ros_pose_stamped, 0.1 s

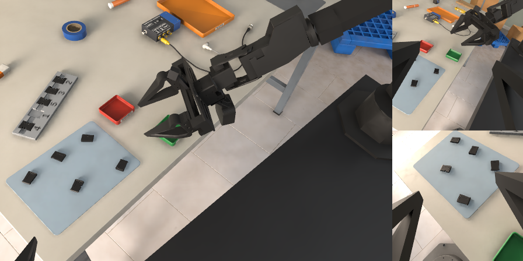R 348 13 139, 37 75 -55, 89 -45 -2, 66. L 243 278 257, 44 -88 -18, -89 -46 6, 66. Camera 67 229 602, 36 -46 -81, -67 -73 12
right_pose: {position: {x: 0.3479, y: 0.0131, z: 0.1389}, orientation: {x: -0.753, y: -0.457, z: -0.400, w: 0.253}}
right_gripper: {position: 0.0660}
left_pose: {position: {x: 0.2434, y: 0.2784, z: 0.2573}, orientation: {x: 0.666, y: -0.383, z: 0.535, w: 0.352}}
left_gripper: {position: 0.0660}

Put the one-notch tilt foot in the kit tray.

right_pose: {position: {x: 0.3549, y: 0.0526, z: 0.1185}, orientation: {x: -0.787, y: -0.413, z: -0.400, w: 0.224}}
